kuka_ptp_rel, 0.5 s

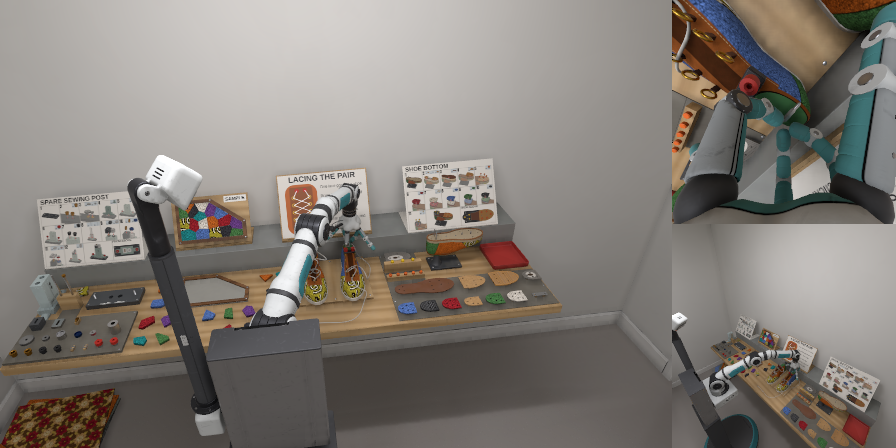R joints 25 61 44 3 75 -8, 728 -293 128, 2 4 -100, 96 -29 0, 13, tips 0 -14 132, 112 -36 130, 8 12 133, -9 11 133, -111 -36 131. Torso joints 693. Base. Camera -838 -131 1203, 85 -6 -53, -10 -99 -5

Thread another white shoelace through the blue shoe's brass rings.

PTP_REL {A1 0.02, A2 0.01, A3 1.24, A4 -0.07, A5 -1.47, A6 0.76}
GRIP(13.0)
